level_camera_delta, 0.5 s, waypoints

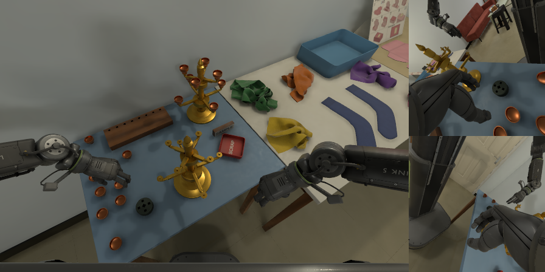R 181 548 168, 0 100 0, -97 0 -26, 20, tips 13 23 105, 20 56 105, 5 56 106, -8 34 55, -18 33 50. L -281 579 230, 1 100 0, -100 1 2, 54, tips 13 -6 105, 20 -72 106, 5 -72 105, -8 -33 55, -18 -33 50. Base. Head 0 54. Camera 731, 0 81 58, 100 0 0

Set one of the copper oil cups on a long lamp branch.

R500500500500500500501t500500500i500500500m500500500r500500500l500500500 L389592516501465501501t500500500i500500500m500500500l500500500 B500500500 E501500
